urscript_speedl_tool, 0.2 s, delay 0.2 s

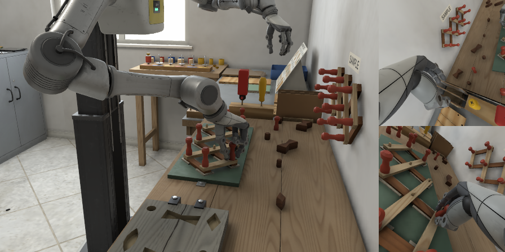R 121 394 902, 8 100 0, 80 -7 60, 16, tips 16 33 134, 26 64 136, 7 67 136, -11 45 64. L 359 167 1429, 0 100 0, -60 0 80, 46, tips 13 -20 134, 26 -82 135, 6 -81 135, -11 -43 71. Camera 1275, 0 33 95, 100 0 0

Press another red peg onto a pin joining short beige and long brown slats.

speedl(in_tool([-0.003, -0.001, -0.024, 0.00, 0.00, 0.00]), a=5) # right
rq_move(184) # right
set_thumb([0.006, 0.014, 0.001]) # right
set_index([0.000, -0.008, 0.003]) # right
set_middle([0.000, -0.013, 0.001]) # right
set_ring([0.000, -0.005, 0.009]) # right
speedl(in_tool([0.000, 0.000, 0.000, 0.00, 0.00, 0.00]), a=5) # left
rq_move(143) # left
set_thumb([0.000, 0.000, 0.000]) # left
set_index([0.000, 0.000, 0.000]) # left
set_middle([0.000, 0.000, 0.000]) # left
set_ring([0.000, 0.000, 0.000]) # left
